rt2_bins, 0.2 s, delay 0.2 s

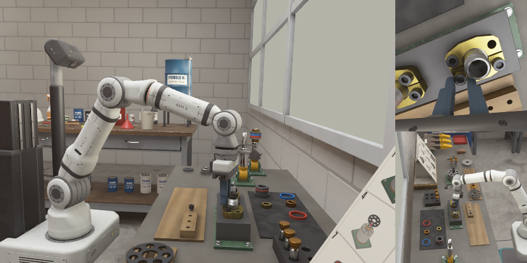R 621 -105 92, 0 0 -100, -19 -98 0, 16. Base. Camera 679 -957 397, -16 98 -13, 99 17 2

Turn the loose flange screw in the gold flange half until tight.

0 130 130 128 130 129 47 184 128 128 128
